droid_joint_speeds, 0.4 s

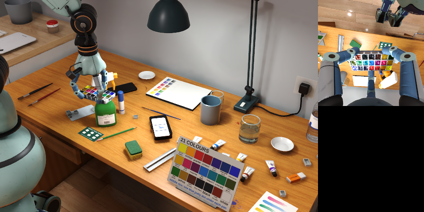R joints 44 -4 138 8 41 -116, 197 -198 1000, -1 0 -100, 41 91 0, 68, tips 0 -39 145, 34 19 146, -42 25 146. Torso joints 271. Base. Camera -501 -935 1615, 68 47 -56, 56 -83 -1

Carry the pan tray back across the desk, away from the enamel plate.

[0.00, -0.01, 0.00, 0.00, 0.00, 0.00, 0.63, 0.000, 0.000, 0.000, 0.000, 0.000, 0.000, 0.000, 0.000, 0.000, 0.000, 0.017, -0.153, 0.000]
